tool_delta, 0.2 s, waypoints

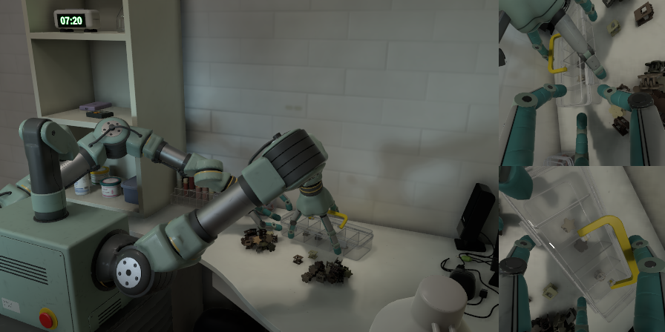R 193 545 1131, 25 92 29, 96 -20 -19, 142, tips 0 -82 147, 71 41 147, -71 41 147. L 87 530 1193, 84 54 0, -28 43 -86, 54, tips 0 35 147, 30 -17 146, -30 -18 146. Camera 587, 0 30 95, 100 0 0

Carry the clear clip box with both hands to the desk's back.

R495496513507488500500t500500500i500500500m500500500 L497502514500500500501t500500499i500500500m500500500
